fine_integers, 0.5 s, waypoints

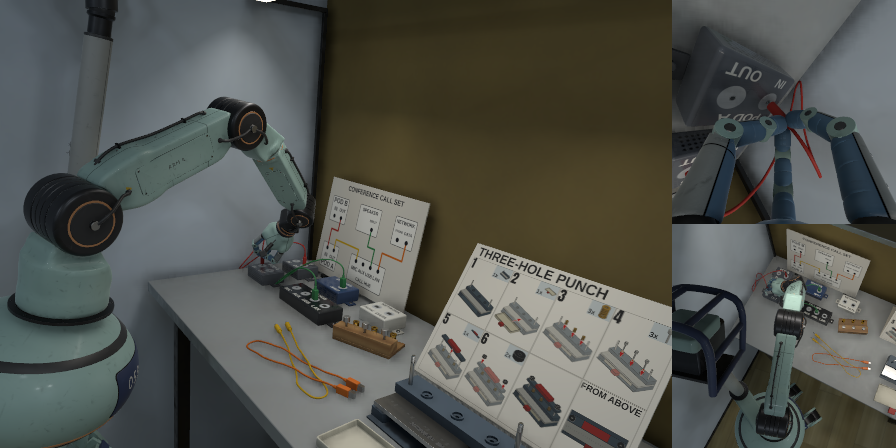R 323 577 76, -34 64 -69, -38 58 72, 2, tips 0 -5 142, 10 4 144, -10 4 144. Base. Camera 242 -911 539, 19 95 -23, 98 -18 7
32331,57703,7628,7479,-26426,-11522,239,0,-511,14160,1043,432,14364,-1034,426,14377,0,0,0

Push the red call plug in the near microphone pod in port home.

32301,57946,7515,7477,-26417,-11512,605,0,-1017,14700,963,569,14716,-917,557,14698,-63,-53,5
